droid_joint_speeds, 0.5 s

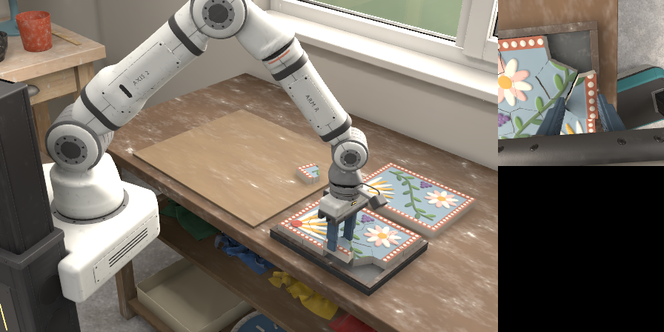R joints 66 41 102 0 36 41, 281 -496 72, 0 0 -100, -96 30 0, 45. Torso joints 527. Base. Camera -742 -825 873, 76 41 -51, 48 -88 1

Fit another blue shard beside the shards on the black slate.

[0.00, 0.02, 0.00, 0.00, -0.03, -0.02, 0.69, 0.000, 0.000, 0.000, 0.000]
